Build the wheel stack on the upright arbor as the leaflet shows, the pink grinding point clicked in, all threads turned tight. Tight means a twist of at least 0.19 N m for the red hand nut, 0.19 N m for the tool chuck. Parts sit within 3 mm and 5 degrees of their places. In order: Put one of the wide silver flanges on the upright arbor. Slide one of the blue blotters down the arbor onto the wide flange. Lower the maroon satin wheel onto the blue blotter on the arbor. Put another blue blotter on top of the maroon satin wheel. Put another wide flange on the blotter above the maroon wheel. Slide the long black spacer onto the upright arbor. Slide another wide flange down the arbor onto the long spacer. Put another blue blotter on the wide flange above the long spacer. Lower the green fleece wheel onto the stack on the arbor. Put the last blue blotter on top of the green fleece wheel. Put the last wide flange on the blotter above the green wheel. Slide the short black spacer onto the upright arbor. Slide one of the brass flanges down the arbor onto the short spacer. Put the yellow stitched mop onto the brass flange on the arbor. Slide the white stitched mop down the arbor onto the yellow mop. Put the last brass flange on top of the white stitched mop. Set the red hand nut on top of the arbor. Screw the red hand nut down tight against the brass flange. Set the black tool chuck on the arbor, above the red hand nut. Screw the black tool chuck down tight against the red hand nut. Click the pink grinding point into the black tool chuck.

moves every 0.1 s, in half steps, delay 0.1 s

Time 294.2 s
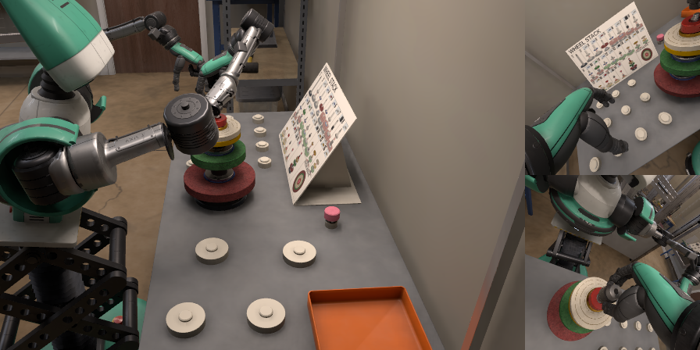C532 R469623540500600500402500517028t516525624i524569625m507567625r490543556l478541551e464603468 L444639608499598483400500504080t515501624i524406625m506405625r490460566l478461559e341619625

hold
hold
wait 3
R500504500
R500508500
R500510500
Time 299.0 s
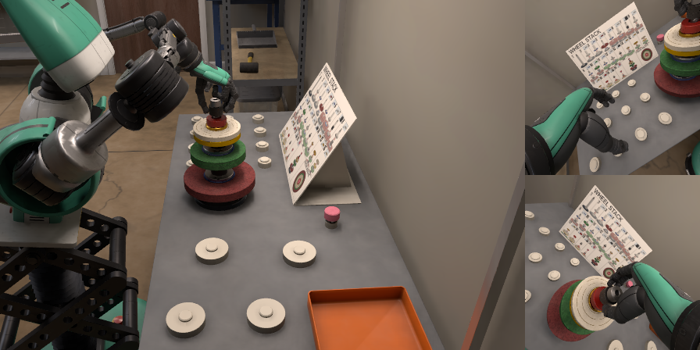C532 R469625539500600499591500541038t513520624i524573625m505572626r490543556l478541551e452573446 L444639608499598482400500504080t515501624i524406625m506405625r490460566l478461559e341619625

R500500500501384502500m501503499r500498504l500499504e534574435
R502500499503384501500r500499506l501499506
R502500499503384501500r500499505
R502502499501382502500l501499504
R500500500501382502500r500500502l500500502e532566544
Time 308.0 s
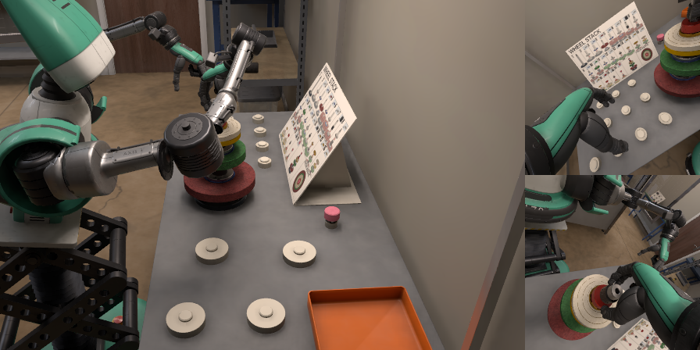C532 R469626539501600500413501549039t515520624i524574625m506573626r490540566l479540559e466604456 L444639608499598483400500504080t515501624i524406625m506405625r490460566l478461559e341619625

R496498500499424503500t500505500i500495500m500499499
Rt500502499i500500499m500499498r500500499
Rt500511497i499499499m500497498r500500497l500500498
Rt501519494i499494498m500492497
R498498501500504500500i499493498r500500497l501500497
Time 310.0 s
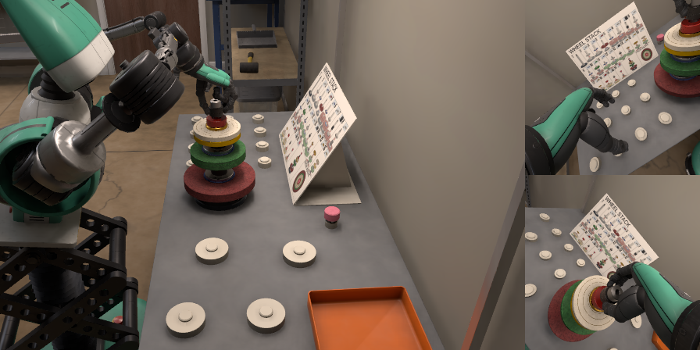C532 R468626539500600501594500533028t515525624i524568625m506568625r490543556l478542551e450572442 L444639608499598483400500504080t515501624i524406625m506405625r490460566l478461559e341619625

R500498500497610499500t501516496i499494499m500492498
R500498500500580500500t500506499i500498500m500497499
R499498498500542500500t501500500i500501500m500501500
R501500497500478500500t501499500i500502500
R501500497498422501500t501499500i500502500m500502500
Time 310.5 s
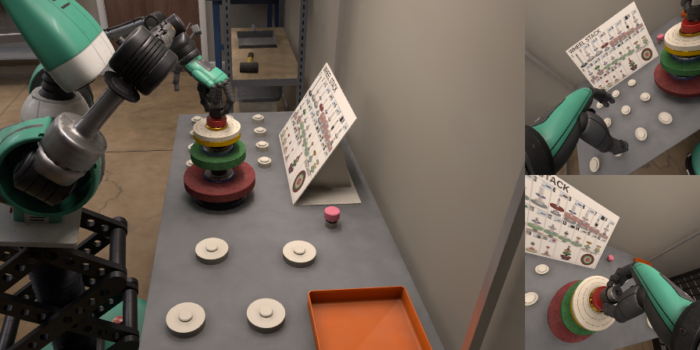C532 R469626539501600500595499467031t514523624i524569625m506570625r489543556l478542551e445568462 L444639608499598483400500504080t515501624i524406625m506405625r490460566l478461559e341620625

R501500497499390503500t500498500i500503500m500502500e535528401
R499500498501384502500t499495500i500505500m500505500r500500501l500500501
R500500500501382502500t499495500m500505500r500500503l500498504e537556402
R500500500500382500500i500503500r501497505l500499503
R498500501502384499500t500499500i500502500r500498506l501498505
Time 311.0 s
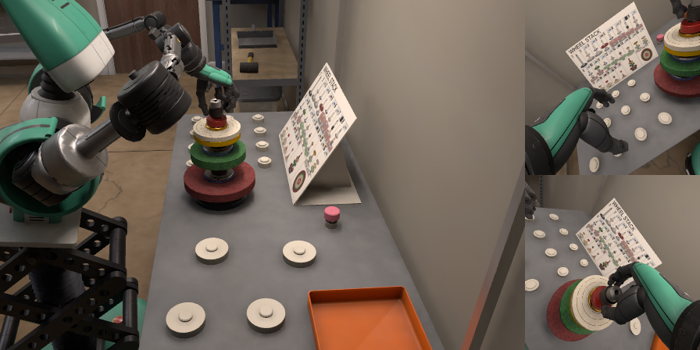C532 R469626539500600499574501567043t515517624i524575625m506575625r490542559l478541554e455580437 L444639608499598482400500504080t515501624i524406625m506405625r490460566l478461559e341619624

R499502498503386501500r500499503l500500503e534580456
R502500499502388504500r500500502l500500503
R500498500501388502500r500500502l500500502
R498500501503386501500
R498500501504384503500r500500502l501500501e527554562
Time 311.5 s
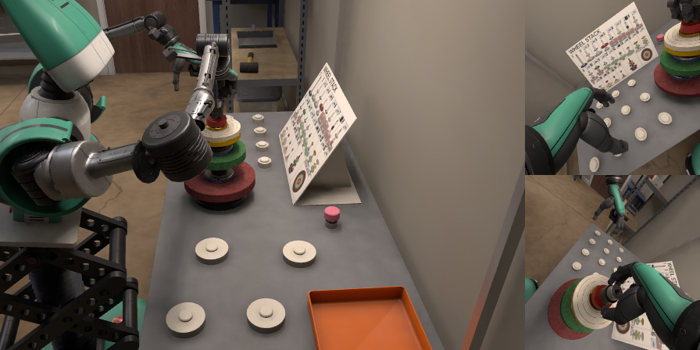C532 R469626539501600499483501598044t515517624i524576625m506576625r490540564l478540558e464599436 L444639608499598483400500504080t515501624i524406625m506405625r490460566l478461559e341619625

R500500500502382504500r500500502l501500501
R501498502501382502500t500501500m500499500r500500502l501499501
R499500503501382502500t500507500i500494500m500494500e501512616
R496500502499384503500t500512500i500489500m500489500l500499501
R496498500498416501500t500511500i500489500m500489500
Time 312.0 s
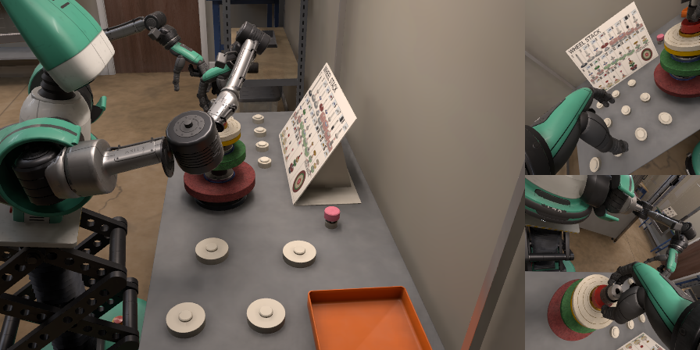C532 R469626539500600500406500535033t515523624i524571625m506571625r490540566l479539559e466605461 L444639608499598483400500504080t515501624i524406625m506405625r490460566l478461559e341619625

R497500499498460501500t500500499i500501500m500501500
Rt500508497i499501499m500500498r500500498l500501498
Rt501517495i499497498m500496497r500500497l501500497
R500498500500502500500t501519495i499493498m500493497l501501497
R498498501500532500500t502519495i499491498m500490497r500500497l501501497e507498465
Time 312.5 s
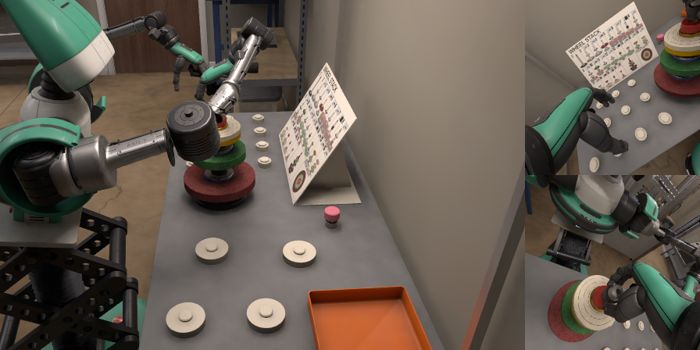C532 R469626539500600500402500518029t515526624i524570625m506570625r490540564l479539558e465605467 L444639608499598483400500504080t515501624i524406625m506405625r490460566l478461559e341619625

R498498501499576498500i499491498m500489497r500500497
R497498499500604500500m500490497l500500498e511496395
R500498500502612499500r500500497l500500498
R500498500502614499500l500500498
R500498500502614499500e482464408
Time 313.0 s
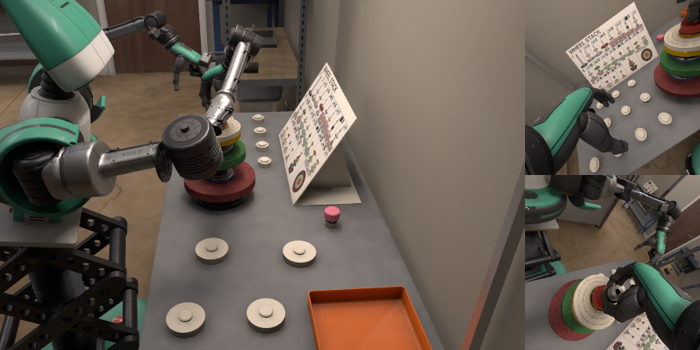C532 R469626539501600499440501580028t515526624i524569625m506569625r490540560l479540554e466604448 L444639608499598483400500504080t515501624i524406625m506405625r490460566l478461559e341619624

R500498500502614499500r500501498l500501498
R501498502503614501500
R501498502503614501500e464424478
R501498502500614500500r500501499l500501499
R501496502500614500500
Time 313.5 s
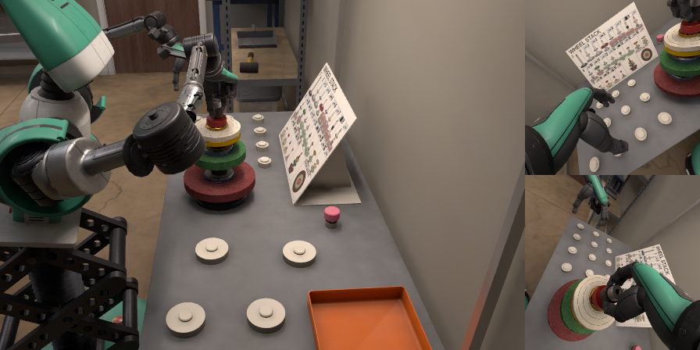C532 R468626539500600500537500593028t516526624i524569625m506569625r490541557l478541552e460591432 L444639608499598483400500504080t515501624i524406625m506405625r490460566l478461559e341619625

R501496502500614500500e462422553
R501496502502614499500r499501499
R503496501499614498500e459436591
R503496501499614498500
R500496500498614501500t501518495i499493499m500492498r500501500e462466605
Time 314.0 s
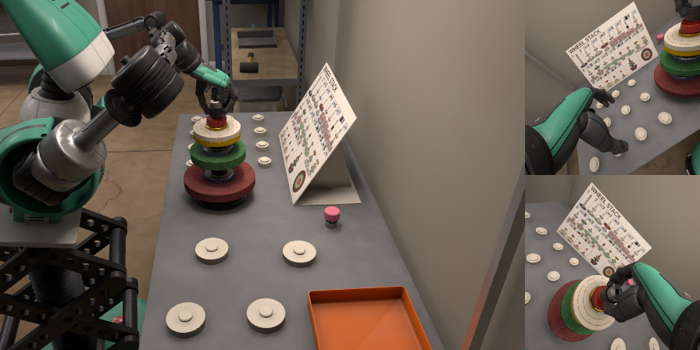C532 R468626539500600500598500517028t515525624i524568624m506569625r490542556l478542551e450572446 L444639608499598483400500504080t515501624i524406625m506405625r490460566l478461559e341620625

R500496500500588500500t500508498i499497499m500497499
R500498500498552501500t501500500i500501500m500500499r500499500
R501498497498492501500t501499500m500501500r500499500
R499500498498432501500t502499500i500502500m500502500
R499500498500396500500t501499500i500503500m500502500e532522405
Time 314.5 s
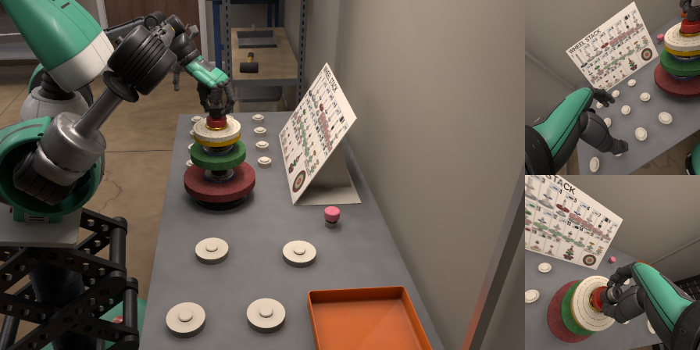C532 R469626539500600500598500478032t515522624i524569625m506570625r490542556l478542551e445567461 L444639608499598482400500504080t515501624i524406625m506405625r490460566l478461559e341619625

R501500497501384502500t500497500i500504500m500504500
R499500498499382503500t499495500i500504500m500505500r500500503l501498502e538554399
R499502498500382500500t499495500i500504501r500499504l500499503
R498500501501384502500t499497500r500499507l500499504e536574434
R500500500501388502500l500499503
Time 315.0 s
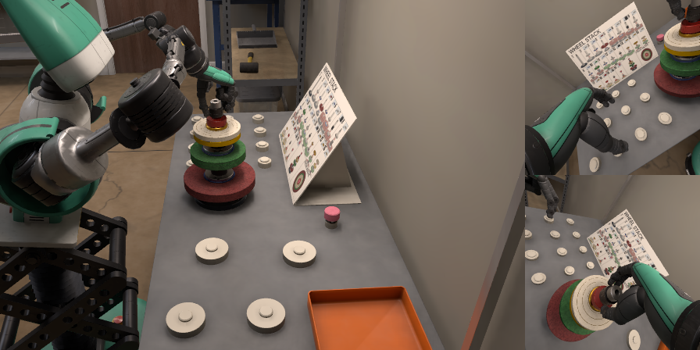C532 R468626539501600499569500572043t515517624i524575625m506576625r490541560l478541553e454578437 L444639608499598482400500504080t515501624i524406625m506405625r490460566l478461559e341619624

R500500500501388502500r500500504l501498504
R500502500501388502500t500501500r500500502e535576507
R500500500502386504500r500500502l501499503
R500500500502384504500
R498500501502382504500e524546582
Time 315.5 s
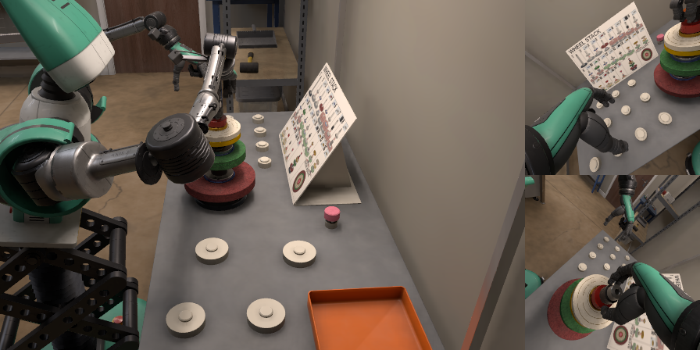C532 R469626539501600499477501597044t515517624i524576626m506576625r490540565l479539559e463597435 L444639608499598483400500504080t515501624i524406625m506405625r490460566l478461559e341620625

R498500501501382502500
R496498502499382503500t500505500i500494500m500495500
R496500502499382503500t500511500i500488500m500489500e491506619
R496500502499406503500t500512500i500489500m500489501
R497498499499452503500t500501500i499499500m500501500
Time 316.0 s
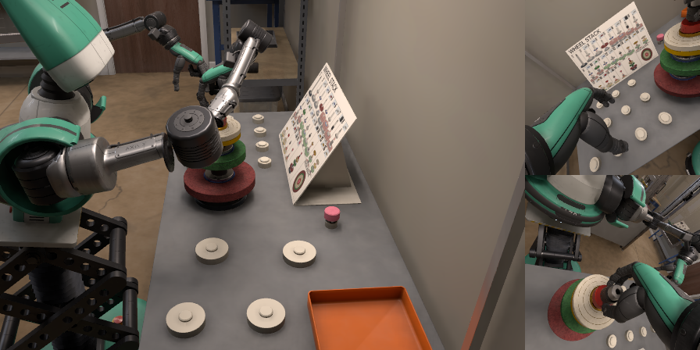C532 R469626540501600500403501524030t515524625i525569626m506569626r490540566l479539559e465604464 L444639608499598483400500504080t515501624i524406625m506405625r490460566l478461559e341619625

Rt500506498i499498498m500500498r500500498l500501499
Rt501515495i498494497m500497497r500500497l501500497
R500500500500498500500t502518494i499491497m500493497l501500497
R498498501t502519494i499488497m500490497r500500497l501500497
Rt502518495r500500497l500500497
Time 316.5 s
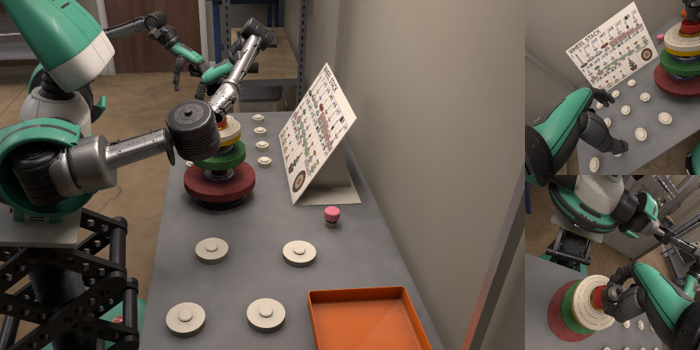C532 R469627539500600500402500518029t515526623i524569625m506570624r490540563l479539556e465605466 L444639608499598483400500504080t515501624i524406625m506405625r490460566l478461559e341619625

R497498499500524500500
R500498500500568500500t501519495r500500497l500501498e513500433
R500498500500600500500
R499498498500612500500e503488388
R500498500500614500500i498490498r500501498l500501498
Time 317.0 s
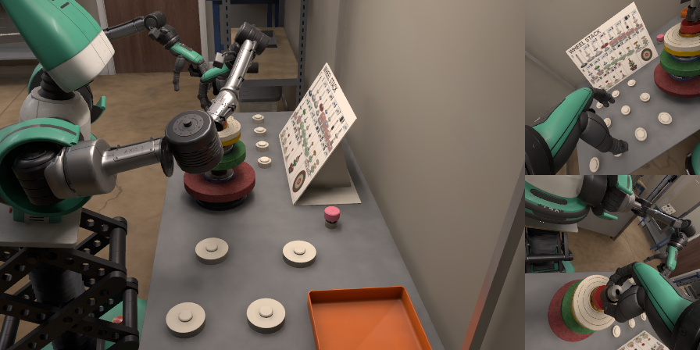C532 R468627539500600499423501563028t515525624i524568625m507569624r490540559l479540553e466605455 L444639608499598483400500504080t515501624i524406625m506405625r490460566l478461559e341619625

R500498500502614499500
R500498500502614499500e475452421
R503498501502614499500t503520495r500501499l500501499
R503498501502614499500e462422470
R501498502502614499500
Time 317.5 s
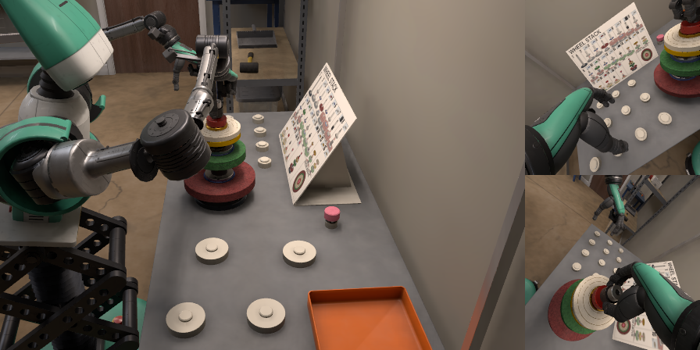C532 R468627539500600499514501599028t515525624i524568625m507569624r490542557l478541551e462594433 L444639608499598482400500504080t515501624i524406625m506405625r490460566l478461559e340619624

R501498502500614500500t502520494r499501499e458414524
R501498502500614500500
R501498502500614500500
R501496502500614500500e460436588
R502496499499614498500
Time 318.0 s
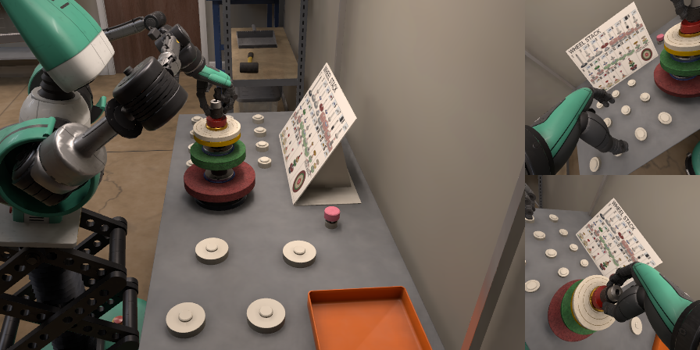C532 R468627539499600500595501531028t515525624i524568625m506569624r490543556l478542551e450571445 L444639608499598483400500504080t515501624i524406625m506405625r490460566l478461559e341619625

R500496500499614498500e460462606
R500498500498596501500t501511498i499495499m500496499
R500498500498562501500t500501500i500501500m501500500
R499498498498506501500t501499500m500501500
R499500498498442501500t501499500i500502500m500502500e515504450
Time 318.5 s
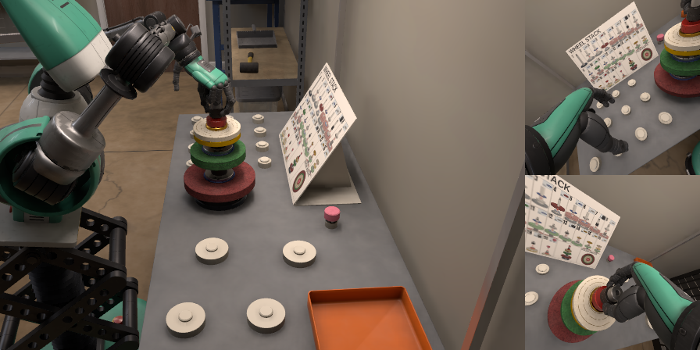C532 R469627539500600500595500469032t514523625i524569625m507570625r490543556l478542551e444567462 L444639608499598482400500504080t515501624i524406625m506405625r490460566l478461559e341619625

R499500498498400501500t501499500i500502500m500502500
R499500498500386500500t500498500i500503500m500503500e536534396
R499502498501382502500t499495500i500506500m500505500r500500503l500499503
R501502497501382502500r500499504e539566406
R502500499501384502500r501497504l501498506
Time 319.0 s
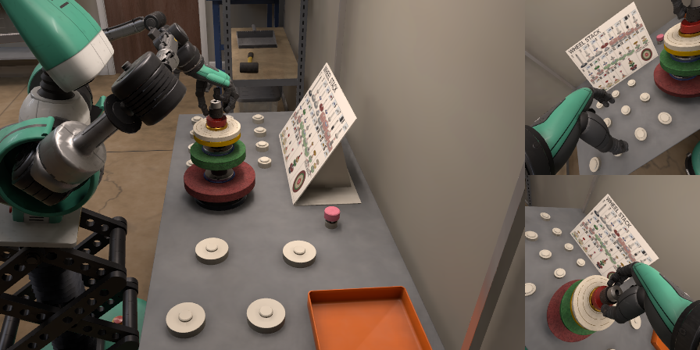C532 R469627539500600499579500561042t515518625i524575625m507575625r490542559l478541553e453576438 L444639608499598482400500504080t515501624i524406625m506405625r490460566l478461559e341619624

R500500500501386502500t500499500r500499505l500499504
R500500500501388502500r500499505l500500503
R500500500501388502500r500500504l500500502e535574502
R500500500501388502500
R498500501501384502500r500500502l501500501
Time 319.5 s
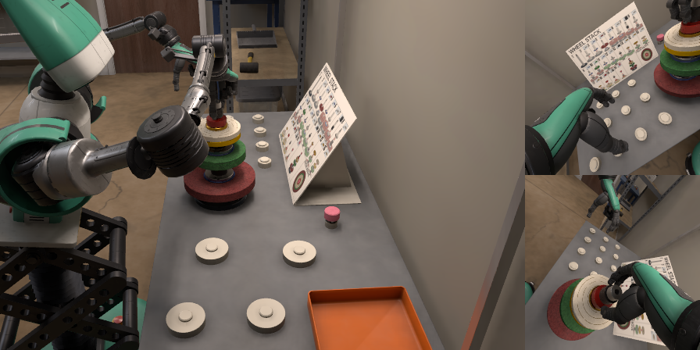C532 R469626539501600499501501600044t515517625i524576625m507576625r490540565l478540558e461592433 L444639608499598483400500504080t515501624i524406625m506405625r490460566l478461559e341619625

R498502501502382504500r500500501l501500501e528554576
R498502501500382504500
R498500501499382503500t500505500i500495500m500496501l500499501
R496498502499382503500t500511500i500490500m500491501e494508620
R496498502499400503500t500512500i500488500m500488500
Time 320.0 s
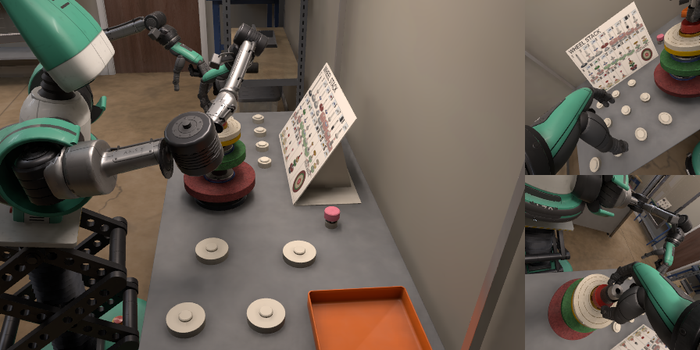C532 R469627539501600500414501552039t515519625i524573626m507574626r490540566l479539559e466604452 L444639608499598483400500504080t515501624i524406625m506405625r490460566l478461559e341619625

R496498500499442503500t500503499i500499499m499499499
Rt501508497i499497498m499498497r500500498l501501498
R501500497t501517495i498495498m499496497r500500497
Rt501519494i499493498m500494497l501501497
Rt502519495i499490498m500491498r500500497
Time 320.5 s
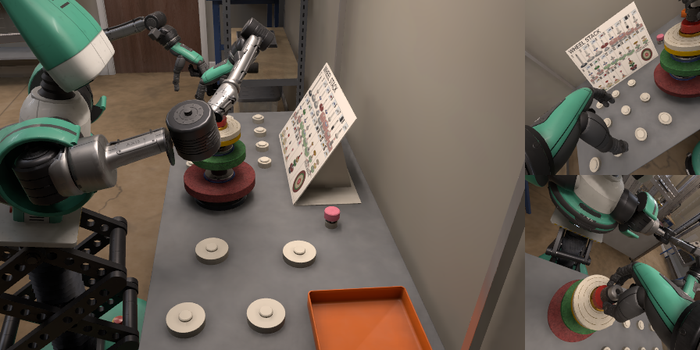C532 R469627539500600500402500518029t515526624i523570625m506570625r490540564l479540558e465604466 L444639608499598483400500504080t515501624i524406625m506405625r490460566l478461559e341619625

Ri499489498m500490498r500500497l500500498
R497498499500502500500r500500497l500500498
R497500499500536500500m500491497r500500497l500500498
R500500500500580500500t502520494l500501498e513498417
R499500498500606500500i499491498r500501497l500501498
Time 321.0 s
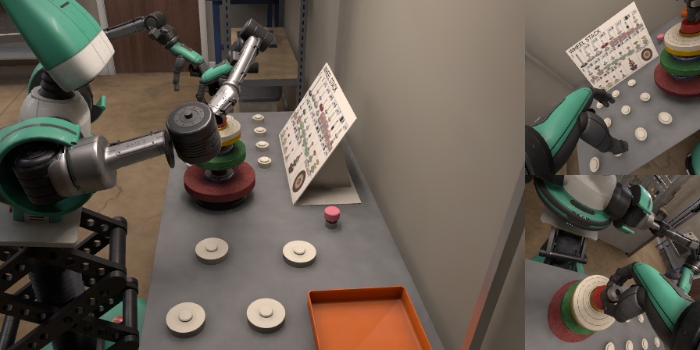C532 R469627539500600500406500535028t515525624i524568625m506569625r490540560l479540554e465605464 L444639608499598482400500504080t515501624i524406625m506405625r490460566l478461559e341619625

R499500498502612499500
R500500500502614499500l500501498e488470398
R500498500500614500500r500501499
R500498500500614500500
R501500502502614499500e465432453
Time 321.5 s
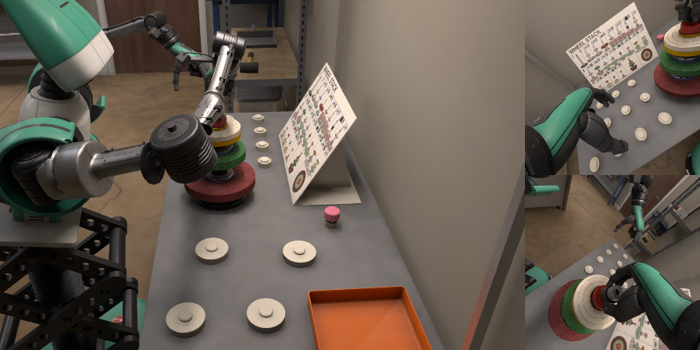C532 R468627539500600499480501598028t515526624i524569625m506569625r490541557l478542551e464599438 L444639608499598482400500504080t515501624i524406625m506405625r490460566l478461559e341619624

R501498502502614499500r499501499
R501498502500612500500
R501498502500614500500e459416534
R501498502499614498500
R501498502499614498500e455426579
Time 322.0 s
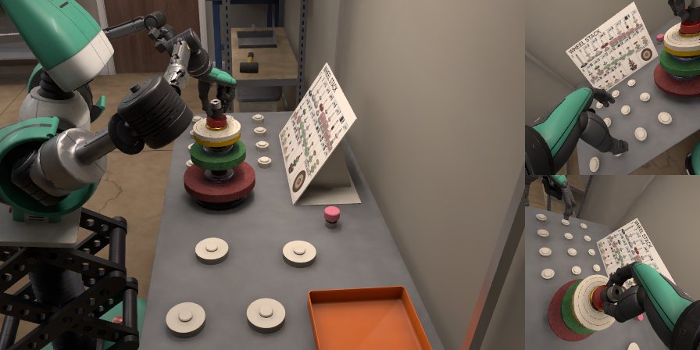C532 R468627539500600500579500561028t515525624i524568625m506569625r490542556l478542551e452576438 L444639608499598483400500504080t515501624i524406625m506405625r490460566l478461559e341619625

R501498502500614500500
R503498501500614500500e476472602
R502498499498612501500t501517495i498492498m500494498
R500498500498586501500t501508498i499497499m500498499
R500498500497548499500t501500500i500501500m500501500
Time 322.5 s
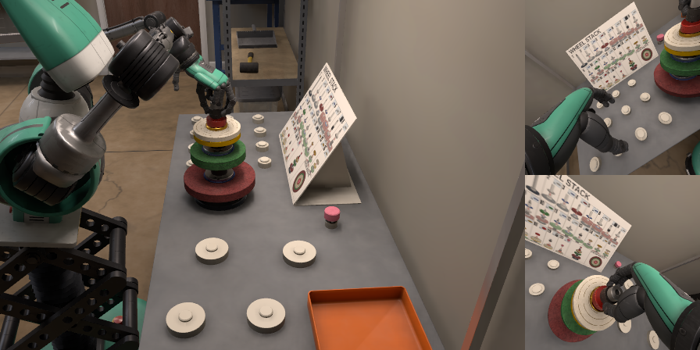C532 R468627539500600501597500477029t514525624i524568625m506569625r490542556l478542551e447568457 L444639608499598483400500504080t515501624i524406625m506405625r490460566l478461559e341619625

R499500498498486501500t501499500i501502500m500501500
R501500497499426503500t501499500i500502500m500502500
R501500497499392503500t501499500i500503500m500502500e533524402
R501500497500384500500t500496500i500505500m500505500r500500501
R497500499500384500500t500495500i500506500r500498503l500500503e535552401
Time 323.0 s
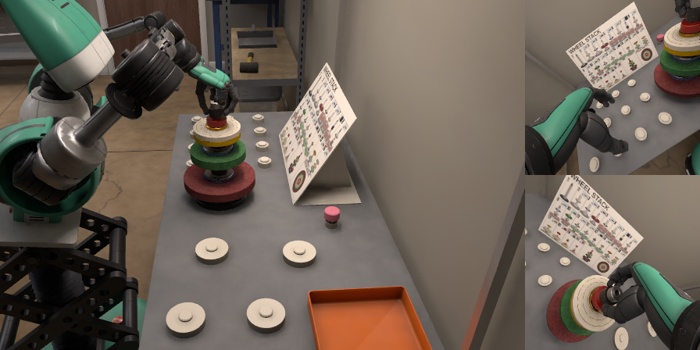C532 R469627539500600499595500530037t515521624i524572625m506572625r490542556l478542551e451573446 L444639608499598483400500504080t515501624i524406625m506405625r490460566l478461559e341619624

R498502501501384502500m500504500r500498506l501498505
R500500500501384502500t500498500r500499504l500499503
R502500499501386502500r500500503l501498505e534580453
R501500497501388502500r500500502
R500500500501388502500
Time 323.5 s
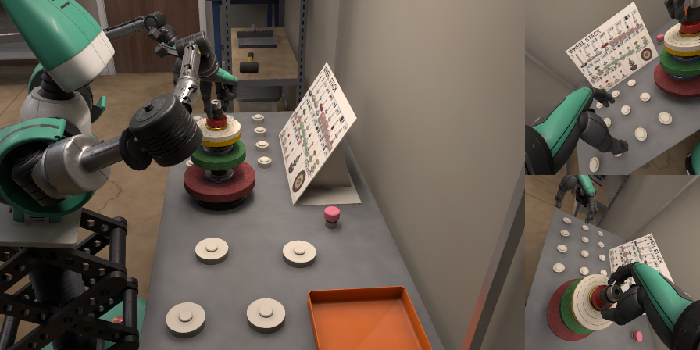C532 R469627539501600499534501594045t515517624i524577625m506576625r490540562l478540557e458587433 L444639608499598483400500504080t515501624i524406625m506405625r490460566l478461559e341619625

R500500500502386504500r500500502l500500502e533570533
R498500501502384504500r500500502
R498500501502382504500r500500502
R498500501499382503500e514530601
R499498503499382503500t500506500i500494500m500495500r500500501
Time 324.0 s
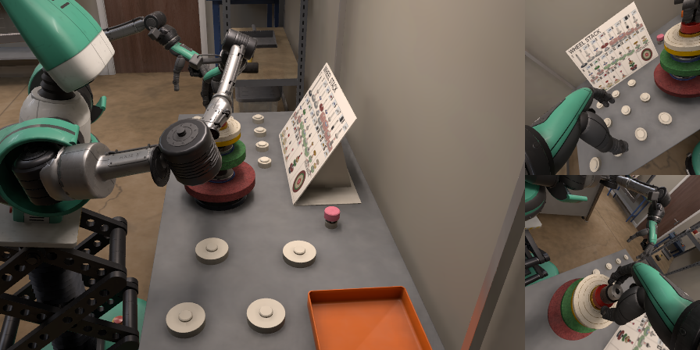C532 R469627539501600500438501578045t515517624i524577625m506576625r490540565l478539560e466604443 L444639608499598483400500504080t515501624i524406625m506405625r490460566l478461559e341619625

R496498502499382503500t500512500i500488500m500489500e490500620
R496500502499410503500i500488500m500489500
R496498500499456503500t500499500i499501500m500501500
R499500498t500505498i499499499m500501499r500500498l501500498
Rt500515496i498496498m500497498r500500497
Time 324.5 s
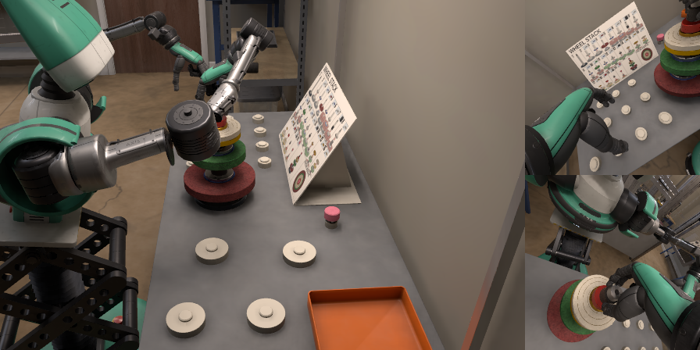C532 R468627539500600500402500518032t515523625i524570626m506570625r490540566l478539560e465605466 L444639608499598482400500504080t515501624i524406625m506405625r490460566l478461559e341619625

Rt501518495i499492498m500493497l501500497
Ri499492498m500492497r500500497
Rt502518495i499488497m500489497r500500497l501500497
R496498502
Rr500500497l500500498
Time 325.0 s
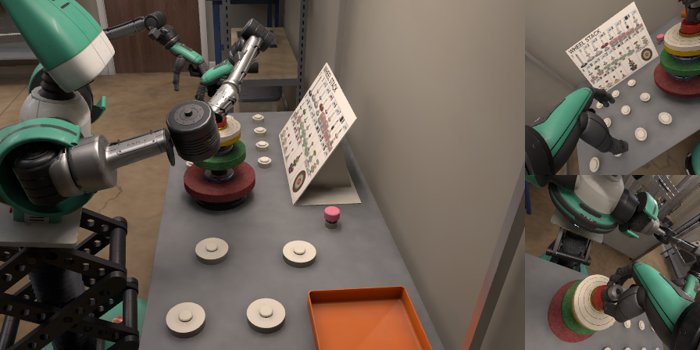C532 R469627539500600500402500518028t515526624i524569625m506569625r490540561l479539555e465605466 L444639608499598483400500504080t515501624i524406625m506405625r490460566l478461559e341619625

Ri499490498m500491497l500500498
hold
Rt501519495r500501498l500501498
R498498501500510500500t502524492i498488496m499489496
R498498501500550500500t503531488i498485495m499486494
R498498501501590497500t503532488i498484495m499485494r500501499l500501499e514498410
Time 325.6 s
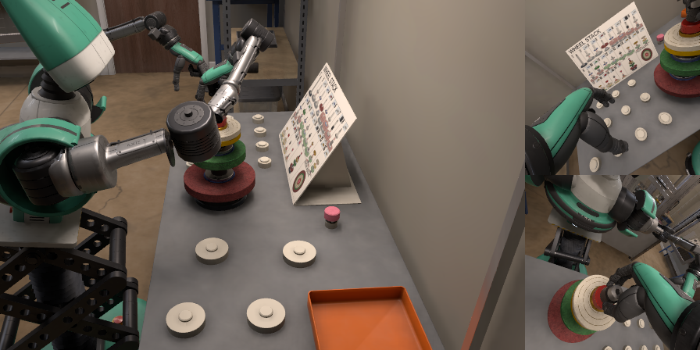C532 R468627539500600499405500532028t516525624i524568625m506568624r490541558l478540552e466605462 L444639608499598482400500504080t515501624i524406625m506405625r490460566l478461559e341619625

R500498500502610499500t503534487i497483495m500485494
R500498500502612499500i497483495r500501499l500501499e497482394
R500498500501612502500r500501499
R499498503500614500500e478454417
R501498502502614499500
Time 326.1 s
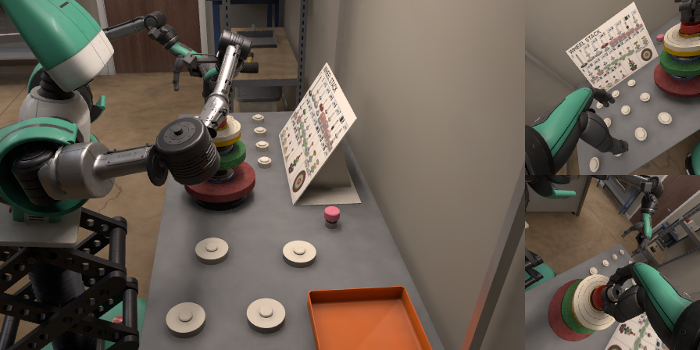C532 R468627539500600499466501594027t515526624i524568625m506568624r490542556l478542551e465602441 L444639608499598482400500504080t515501624i524406625m506405625r490460566l478461559e341619624

R501498502502614499500
R501498502503614501500e461420486
R499498503502614499500
R499498503500614500500
R501498502500614500500e462424567
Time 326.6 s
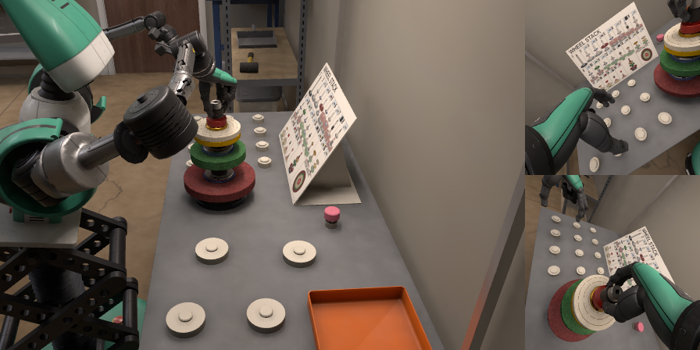C532 R468627539500600500570501572027t515525624i524567625m506568624r490542556l478542551e455580436 L444639608499598483400500504080t515501624i524406625m506405625r490460566l478461559e341620625

R501498502500614500500
R501496502499614498500e460442597
R501496502499614498500
R500496500497606499500t506525492i498489497m499489496r500501500e463474600
R499498498498576501500t505507499i499498499m499496499r500501500
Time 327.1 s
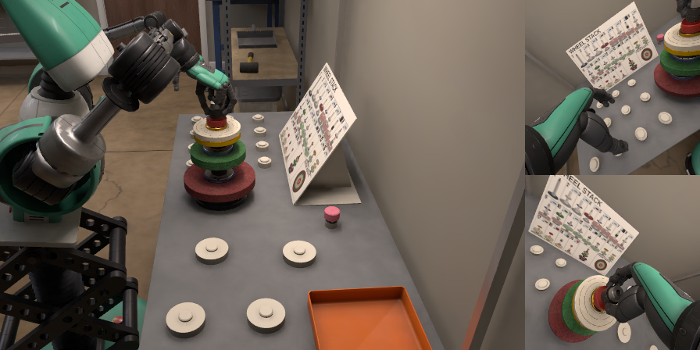C532 R468627540500600500598500481027t507526623i525566625m507570625r490542556l478542551e446567459 L444639608499598482400500504080t515501624i524406625m506405625r490460566l478461559e341619625

R498498496500542500500t506499501i500502500m499499500r500499500
R497498495500518500500t507498500i500503500m500500499r500499500
R498498496500498500500t506498500i499502500m500501499
R499500503498456501500t503498500i499502500m500502500
R501502502498418501500t501494500i499506500m500506500r500500502l500499501e523508427
